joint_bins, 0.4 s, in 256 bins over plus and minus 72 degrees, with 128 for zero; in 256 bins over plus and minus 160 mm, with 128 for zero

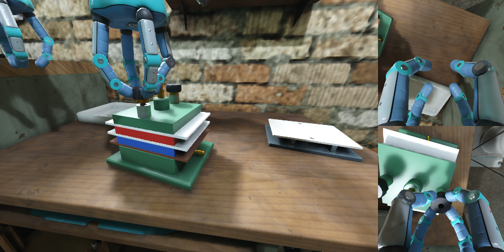R joints 111 9 -70 80 99 -93 -42, 365 119 143, 0 0 -100, -72 69 0, 23, tips 0 -18 122, 18 0 122, 0 18 122, -18 0 122. L joints 84 92 -57 119 -71 97 -156, 391 360 181, -1 0 -100, -91 42 1, 41, tips 0 27 123, 27 0 123, 0 -27 123, -27 0 123. Torso joints 265. Base. Head 10 22. Camera 171 16 169, 91 16 -38, 18 -98 0

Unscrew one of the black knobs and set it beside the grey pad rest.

126 127 130 127 125 126 36 16 128 128 128 128 128 128 128 128 128 128 128 128 128 128 128 128 128 128 128 84 128 128 128 128 128 128 128 128 128 128 128 128 129 128 128 128 128 128
